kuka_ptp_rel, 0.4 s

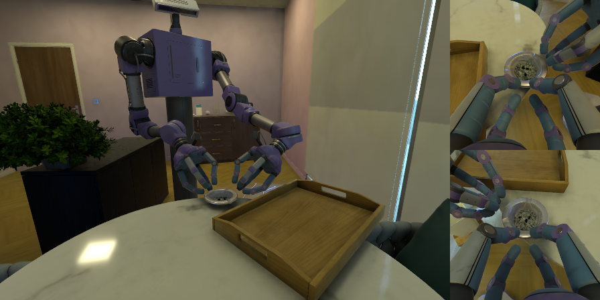R joints -24 -8 118 12 -53 141, 522 -221 789, 76 2 -65, -44 -72 -53, 34, tips 0 -27 179, 26 0 179, 0 26 179, -27 0 178. L joints 42 -15 33 75 -101 64, 618 -142 795, -21 -79 -57, -79 -21 58, 30, tips 0 25 179, 25 0 179, 0 -25 179, -25 0 179. Camera 1083 -641 1081, -72 66 -23, 68 73 -3

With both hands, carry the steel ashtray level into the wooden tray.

R: PTP_REL {A1 2.25, A2 0.68, A3 -3.04, A4 -0.40, A5 0.93, A6 0.57}
L: PTP_REL {A1 2.63, A2 -0.69, A3 -7.03, A4 -1.53, A5 4.60, A6 -4.82}
L: GRIP(30.4)
